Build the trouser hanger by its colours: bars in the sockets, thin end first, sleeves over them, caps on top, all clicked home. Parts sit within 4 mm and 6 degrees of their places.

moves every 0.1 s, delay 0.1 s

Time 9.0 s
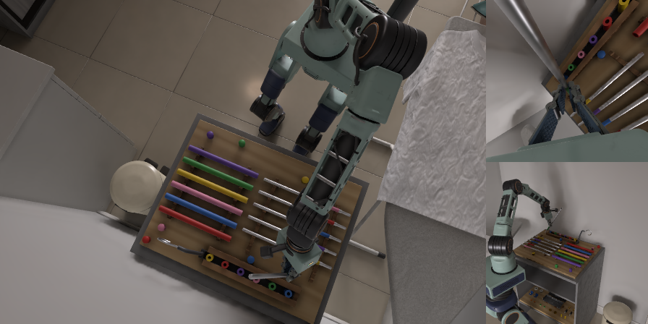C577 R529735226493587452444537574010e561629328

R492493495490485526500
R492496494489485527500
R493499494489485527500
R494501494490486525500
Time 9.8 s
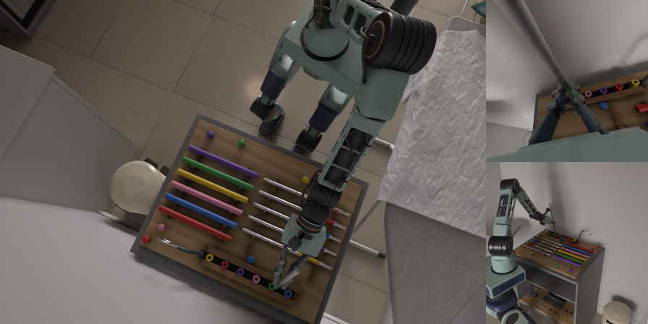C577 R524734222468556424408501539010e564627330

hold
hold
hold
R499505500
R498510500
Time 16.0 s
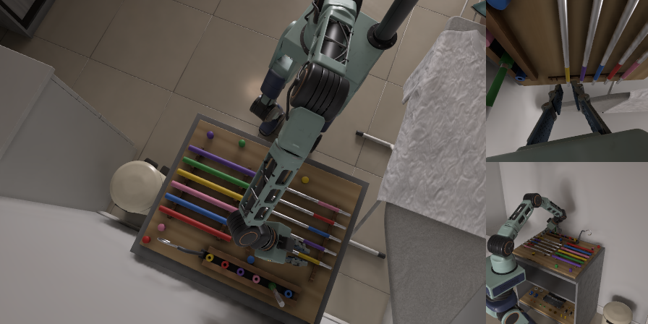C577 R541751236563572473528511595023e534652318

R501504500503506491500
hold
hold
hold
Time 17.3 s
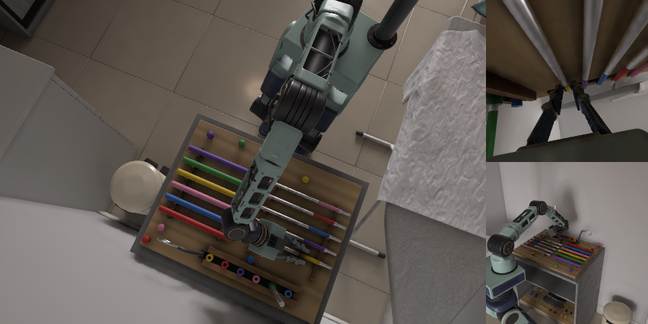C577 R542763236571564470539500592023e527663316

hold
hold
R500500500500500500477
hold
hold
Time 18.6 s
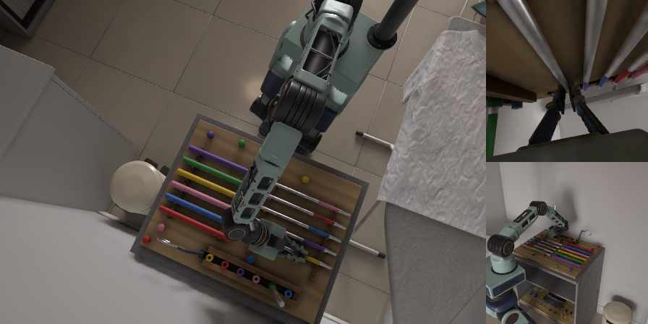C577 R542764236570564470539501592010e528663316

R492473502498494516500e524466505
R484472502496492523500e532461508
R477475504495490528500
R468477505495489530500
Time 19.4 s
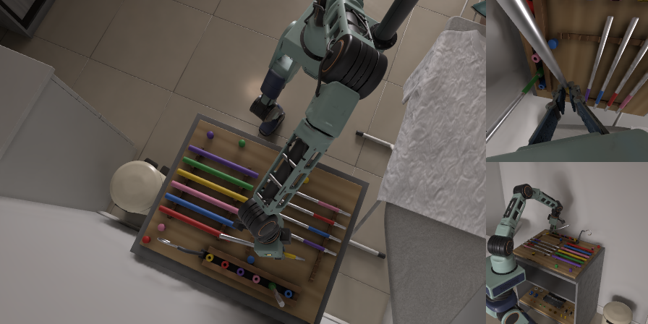C577 R522743240522593470506529596010e549635324

R447484507495489531500
R448486505494490531500
R450488504494490531500
R455492502495490530500
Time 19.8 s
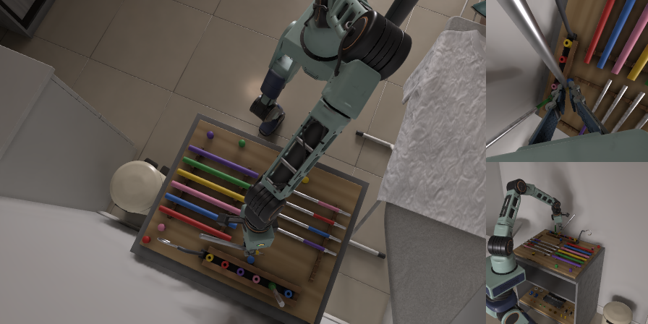C577 R499736243485591463476533591010e555628330

R460496500495490530500
R466500498494491531500
R475502497494491529500
R486503497496493522500
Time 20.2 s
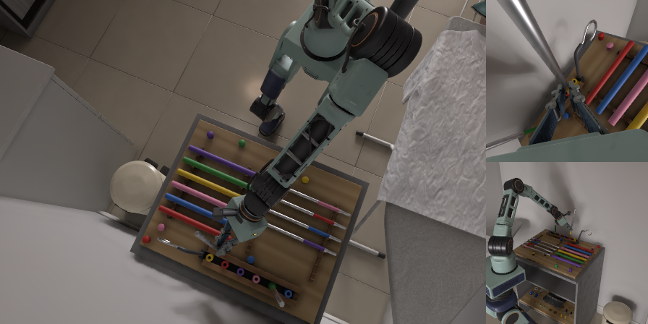C577 R482734243453573451450524583010e559628329

R493504497498495514500
R497502498499498507500
hold
hold
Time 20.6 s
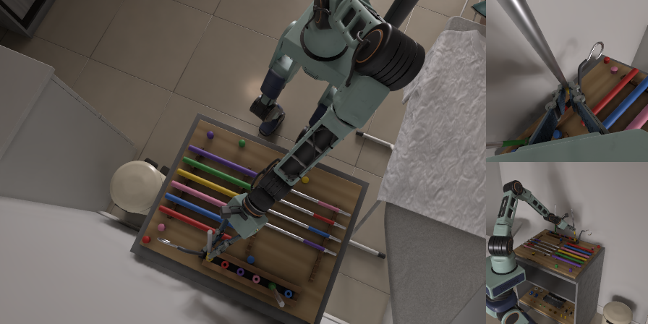C577 R477734242441559444439514578010e562632326

hold
hold
R499504500
R498508501
R499509501
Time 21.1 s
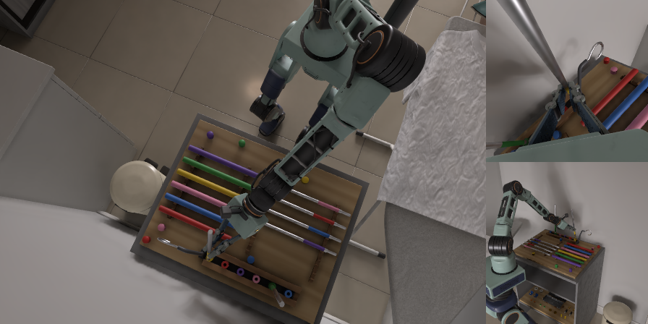C577 R477735242441559444439514578010e562633325

R500507501
R501504501
R501502502
R501502503
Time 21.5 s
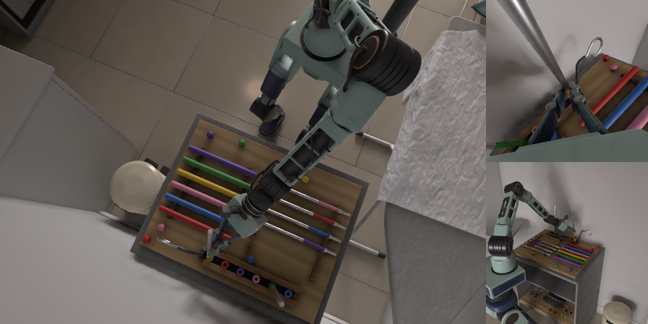C577 R477738242441558444439514578010e561634324

R500501502501500499500
R497501496507500497500
R494500489514500494500
R493500484517500493500
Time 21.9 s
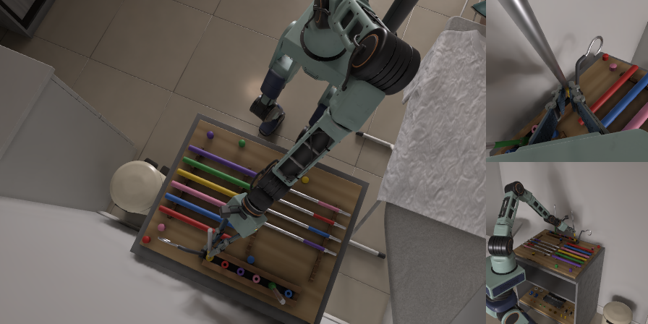C577 R477738242443562446439512578010e561634324

R494500483516500494500
R497501489510500497500
hold
R501501501498500500500
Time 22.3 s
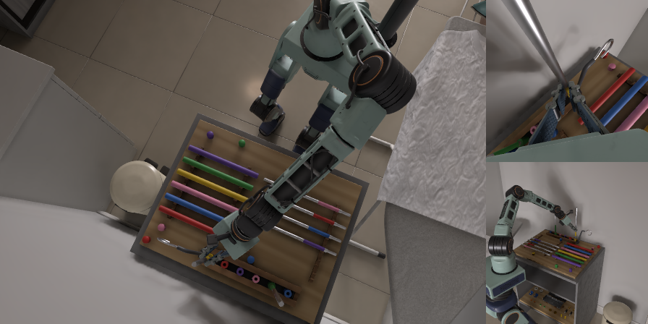C577 R474738236449577462440500580010e563643319

hold
R500500500500500499500
hold
hold
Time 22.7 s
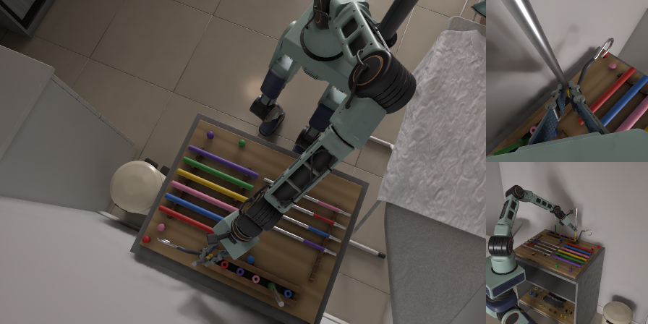C577 R474738236449577461440501580010e562642319

R500506500
R500512499
R500514499
R500512500
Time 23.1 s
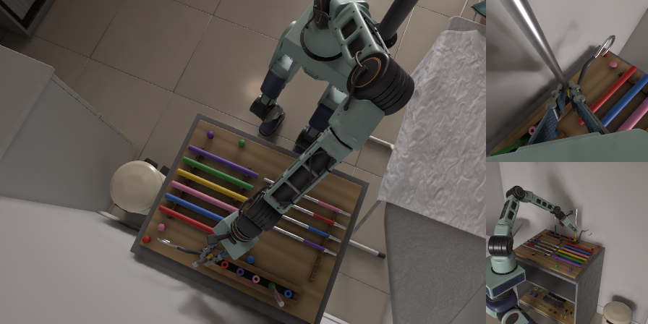C577 R474741236449577461440501580010e562643318

R501512501501500499500
R502515502502500498500
R502518502
R502520502502500497500
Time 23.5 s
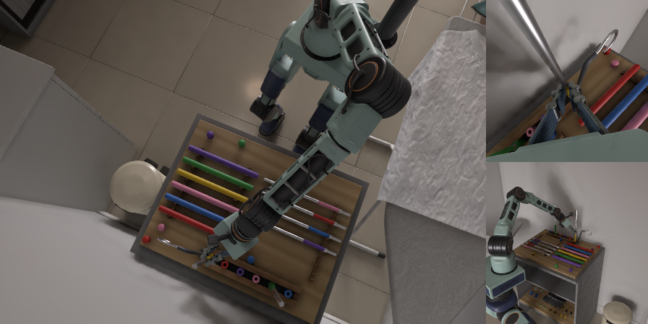C577 R474743236449576461440501580010e561645317

hold
hold
R501511501502500498500
R500503500502500499500
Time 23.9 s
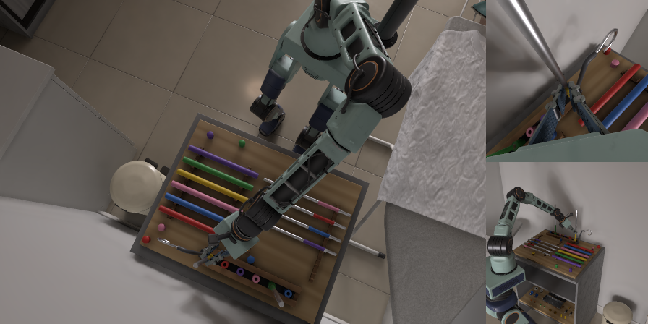C577 R474744236449576460440501580010e561645317

R500500500501500499500
R500498500
hold
R500498500
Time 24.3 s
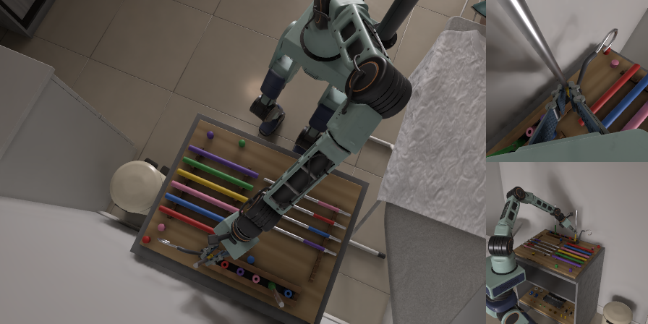C577 R474744236449577461440501580010e562645317

hold
hold
R500498500500500500513
hold
hold
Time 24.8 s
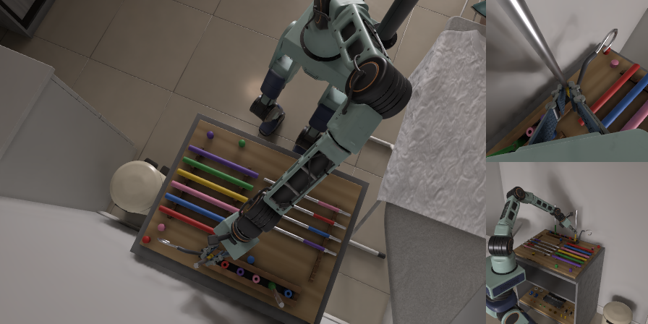C577 R474743236449577461440501580014e562645317

hold
R502501502
R507500506
R514500511500500499500
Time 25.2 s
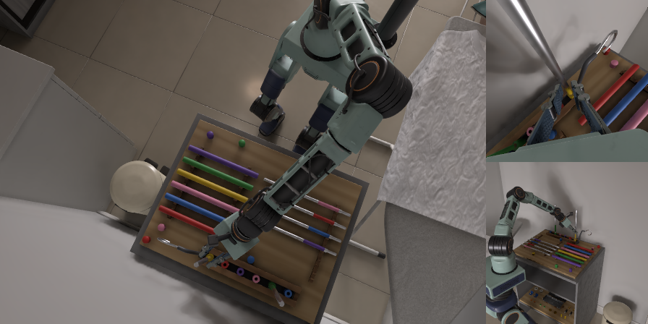C577 R475743236449577461440501580023e562644318

R521500515501502496500
R524500516501505490500e508488508
R524501513502509482500e496489507
R526502509503512476500
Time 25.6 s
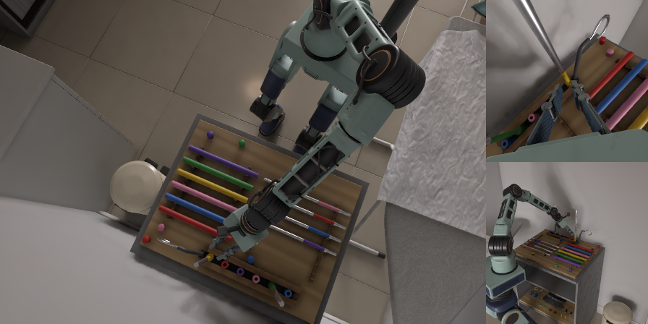C577 R483743242453580463443504582023e566639321

R532503507504514472500
R541504506504514471500
R548504504504514470500
R553504503504515470500
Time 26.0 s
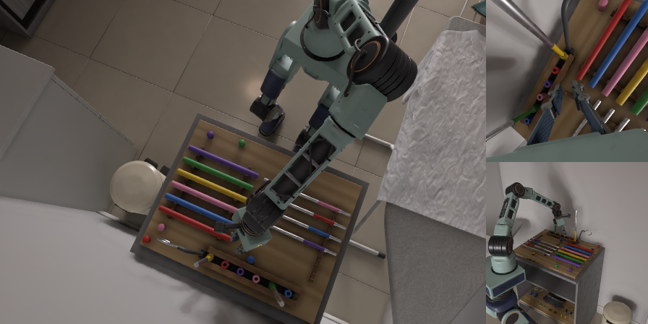C577 R497744246482595474465518592023e560636323

R555505503504515470500
R555506502503514470500
R554507501503514470500
R551509501504515470500e483510495
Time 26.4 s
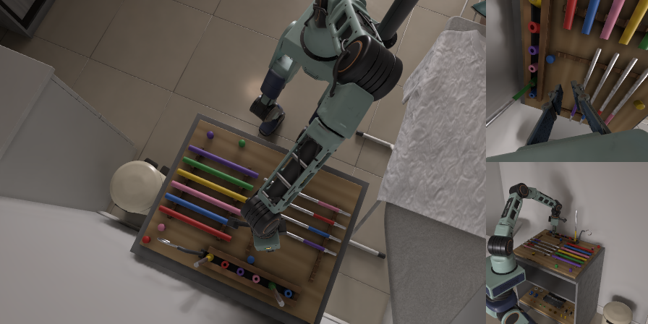C577 R521746247519596479495522597023e553637323

R547510501504515470500e481513493
R539511500503514470500e476516493
R529511500503514471500
R519511500503512475500
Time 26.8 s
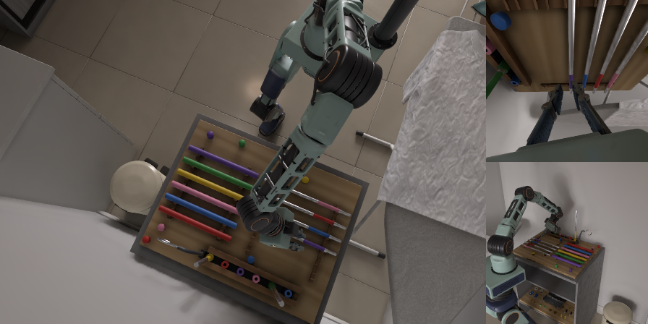C577 R541750247553581476524513596023e545641320

R510508500502509482500
R504505500501506489500
hold
hold
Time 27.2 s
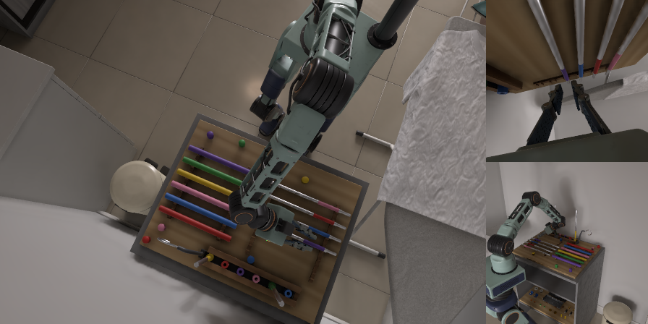C577 R546753247570565470539501592023e536648319

hold
R500500500
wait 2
R501510500
R501520500
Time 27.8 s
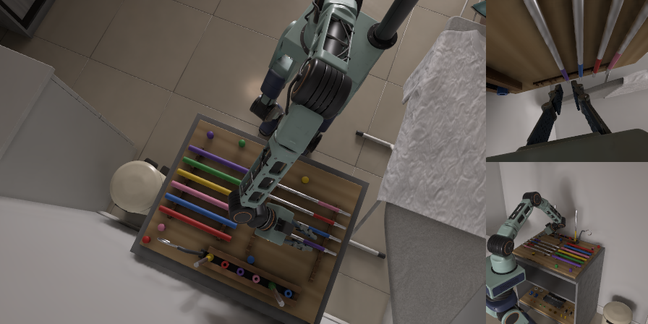C577 R546753247570564469540500592023e536648319

R500522499
R500518499
R500514500500500500500
R500510501
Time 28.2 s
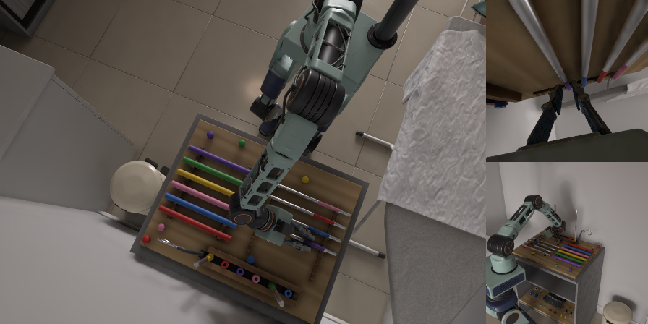C577 R547762247571564470539500592023e534654316

R499505500
hold
R500501500
R500500500500500500477
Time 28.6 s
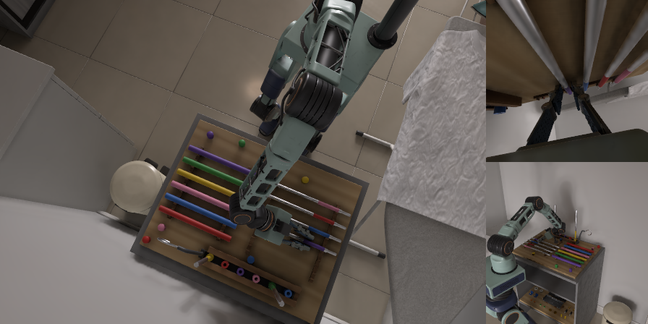C577 R546764247570564470539500592023e533656316

hold
hold
hold
hold
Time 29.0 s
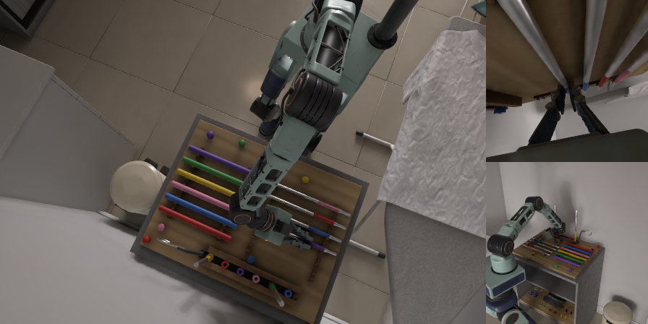C577 R546764247571564470539500592011e533656316

hold
hold
hold
R500492500
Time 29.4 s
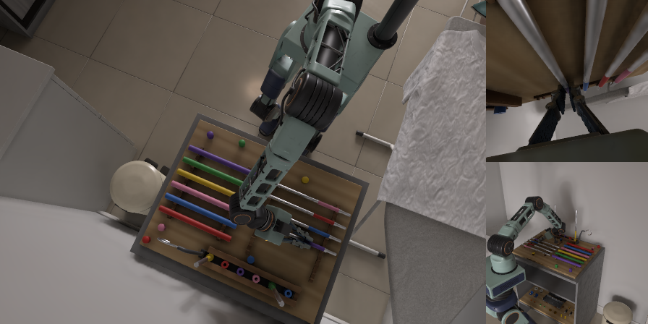C577 R546764247570564470539500592010e533656316

R500484500499499502500
R497476500497496510500
R494473499496492518500
R489472497494489525500e536464512
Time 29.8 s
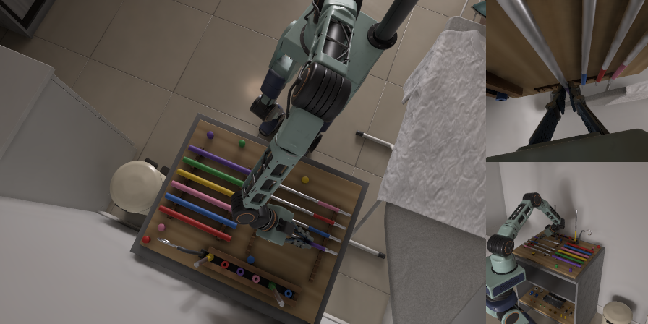C577 R545757247565570470535507593010e536650318

R483476496493488529500
R478478495493488530500
R472478494493488530500
R468479493493488530500
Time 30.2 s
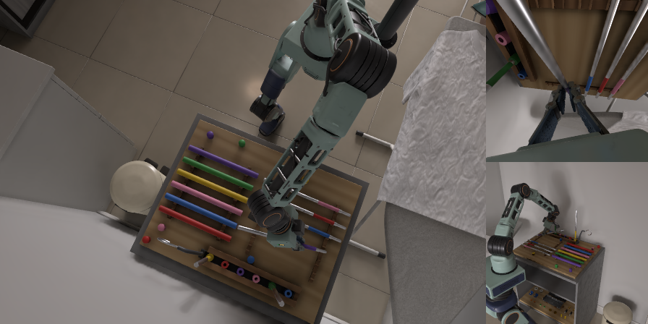C577 R538746245536589471511527596010e551636324

R466480491493487530500
R465483490493488530500
R463484489492488531500
R464487490492488530500
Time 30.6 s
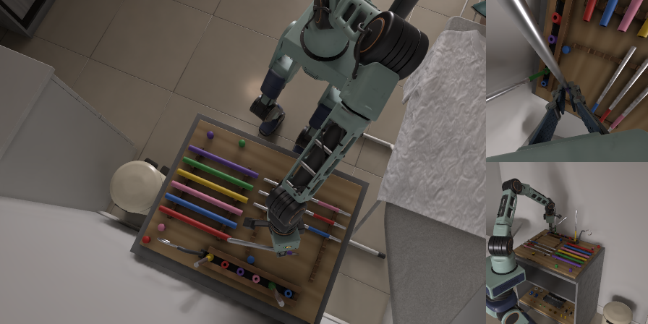C577 R523738241501593464479535591010e561628329

R466489489492487530500
R469492489492488530500
R472495489492488531500
R476499489492488531500
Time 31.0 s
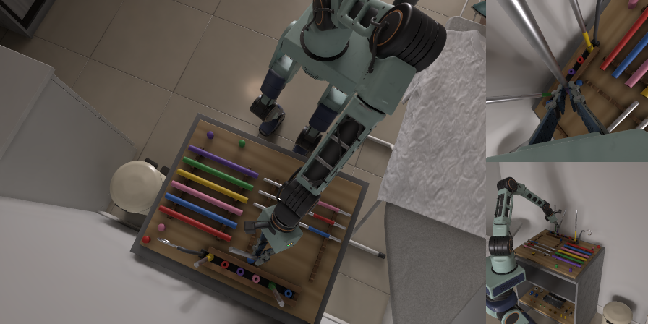C577 R508734237469581450448529580010e568626331

R481502490493489529500
R488504492495491523500
R494504495496493515500e498509492
R497502497498497507500e496504496
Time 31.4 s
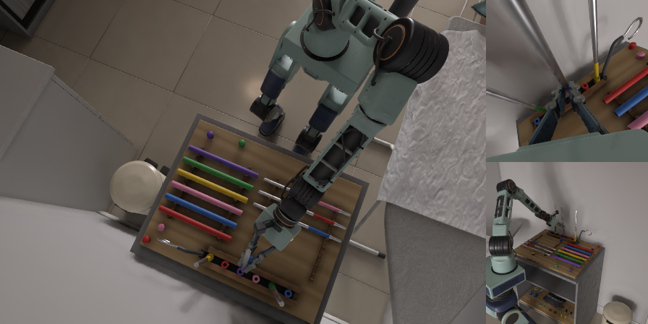C577 R501734233450560437428512568010e571630328

R499501500499499502500
hold
hold
R499500500
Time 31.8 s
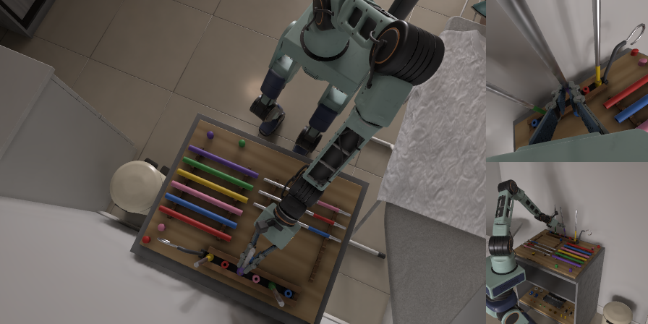C577 R501735232449557435426510567010e569631327

hold
hold
hold
R500504500
R499507500
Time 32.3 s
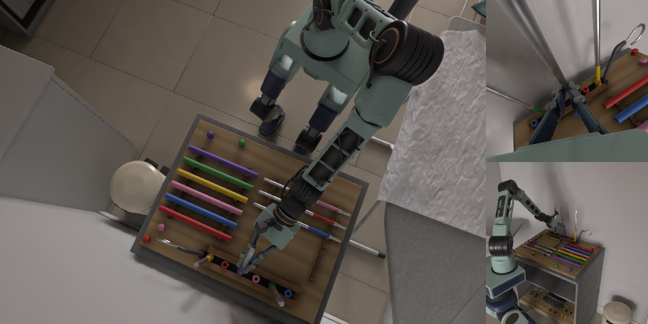C577 R500735232449557435426510567010e569631327

R499507500
R500505500
R501504501
R502503502
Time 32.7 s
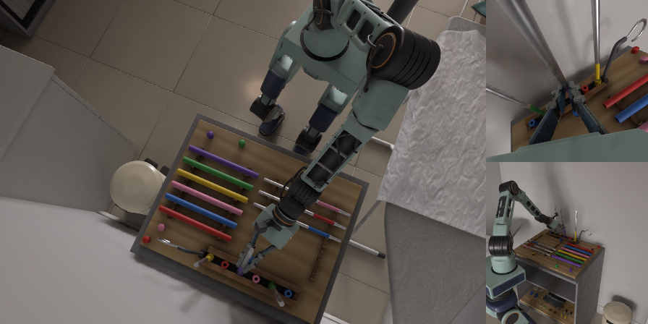C577 R500738232449557435426510567010e568633326

R502502503
R500501502501500499500
R497500496508501497500
R494499489515501494500
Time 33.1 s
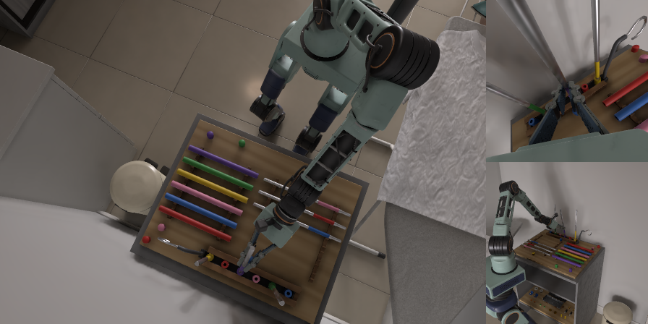C577 R500738233450558436426510567010e568632326

R494499484517500493500
R494501483515499494500
R497501490509500497500
R499501497502500499500
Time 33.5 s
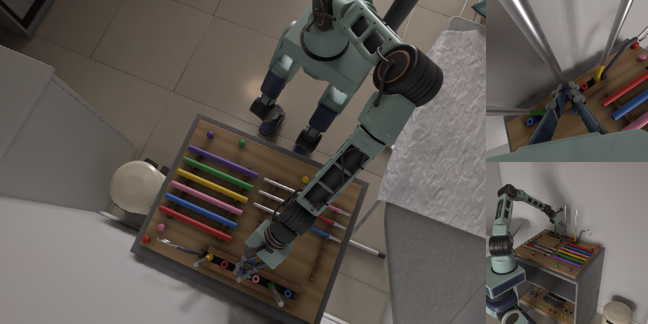C577 R497738227456576453427501568010e574641321

hold
R500500500
R500501499
R500506500
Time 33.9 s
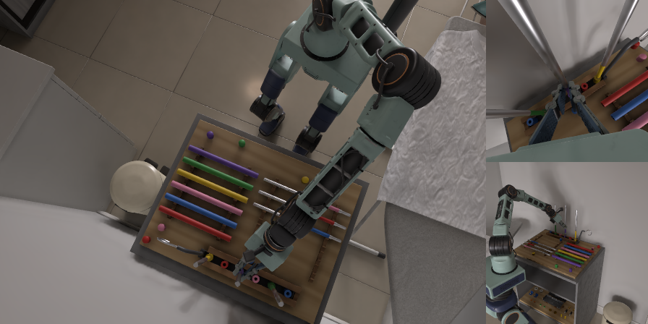C577 R497738226457577453427501568010e574642320

R500511500
R500513500
R500512500
R501514501501500499500
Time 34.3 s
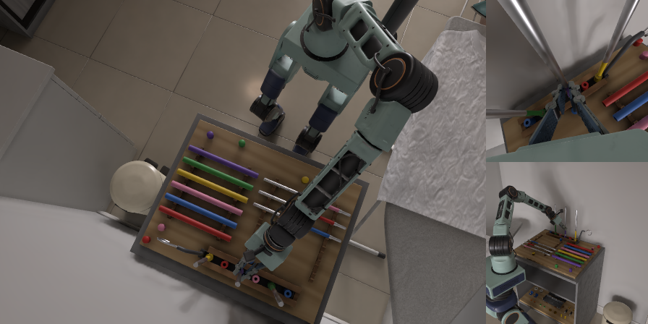C577 R498743226456576452427501568010e573643319

R501515501502500498500
R502518502
R502519502503500498500
R503520502
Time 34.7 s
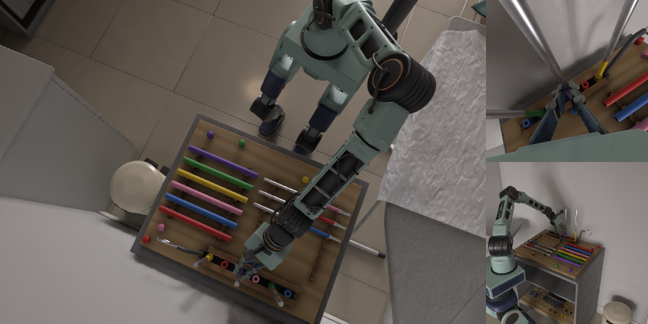C577 R497743226456576452427501568010e572644318

hold
R502519502
hold
R502517502
R501510501502500498500
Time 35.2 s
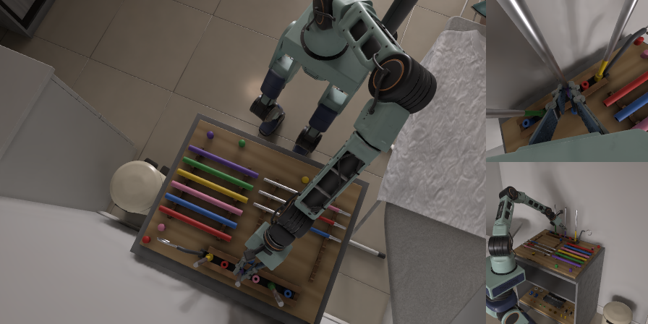C577 R498744226456576452427501568010e573645318

R500503500501500499500
R500500500
R500498500
hold
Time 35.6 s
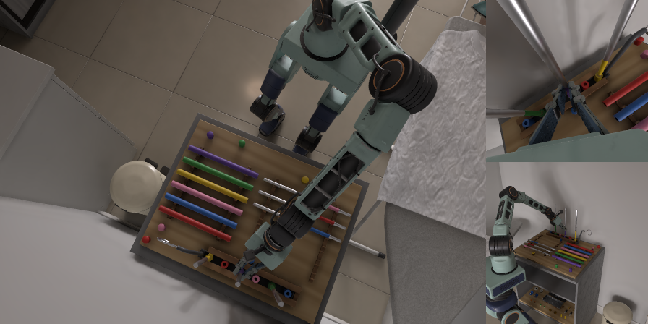C577 R498744226456576452427501568010e573644319

R500498500
hold
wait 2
R500498500500500500513
hold
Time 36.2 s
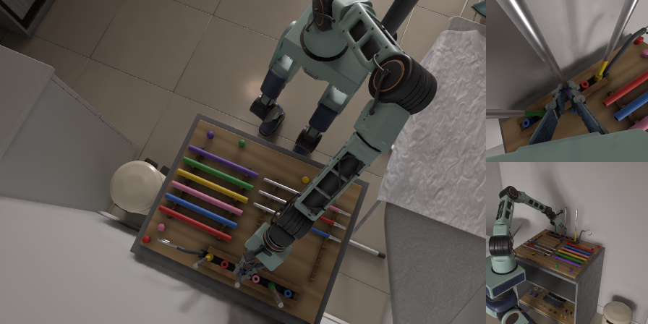C577 R498743226457577453427501568010e573644319

hold
hold
hold
hold
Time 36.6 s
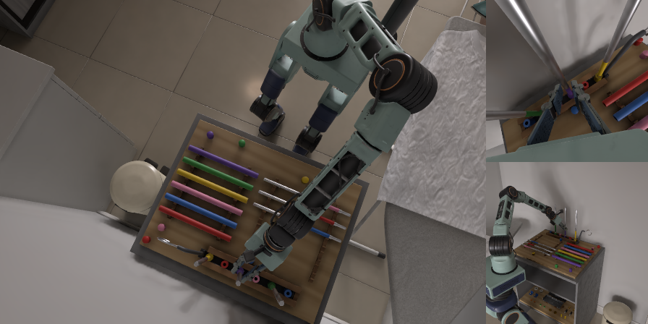C577 R497743226456577453427501569023e573644319

R502501503
R506501507
R512500513500501499500
R518499519501502496500
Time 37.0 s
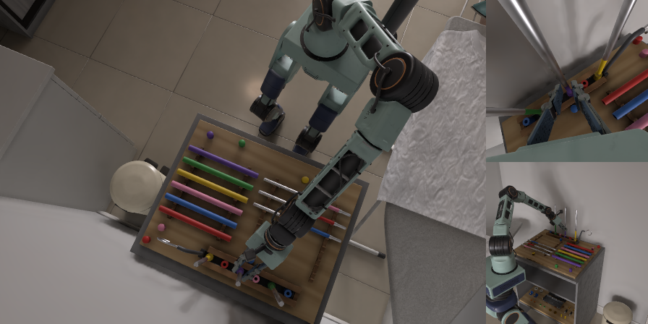C577 R499743228457577453427501568023e574643320

R520500520502506490500
R519501518504511483500
R520502516505515477500
R525503516506517474500
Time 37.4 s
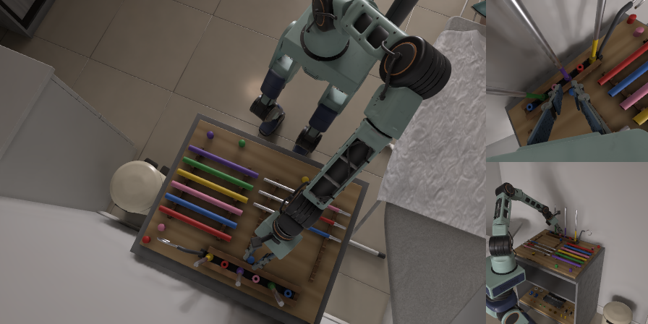C577 R507743236464584459434509575023e576637324

R530504517506517473500
R534504518506517472500
R537504519506517472500
R539505519506517472500
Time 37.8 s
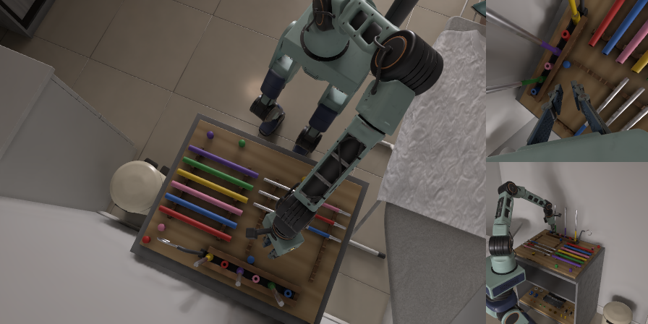C577 R520744243492596472462523590023e570635325

R540506518506517472500e484499499
R538507517506517472500
R536509516506517472500
R532510515506517472500
